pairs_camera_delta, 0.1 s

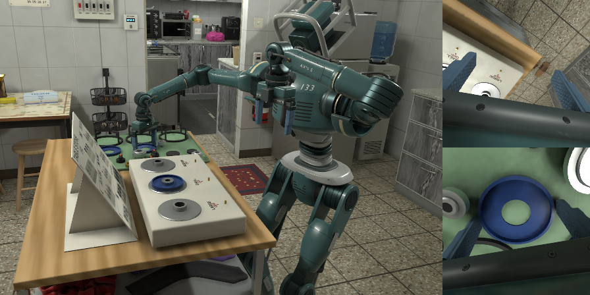R -337 -7 1724, -3 94 35, -51 29 -81, 110. L 152 -67 1153, -4 94 35, 62 30 -73, 110. Base. Camera 632, 4 -94 -35

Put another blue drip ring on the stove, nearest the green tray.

R: position x=+0 y=+4 z=+1 rotation rx=+0.0 ry=+0.0 rz=+0.1 | L: position x=+0 y=+0 z=+0 | base forward=+0 left=+0 turn_left=+0.0
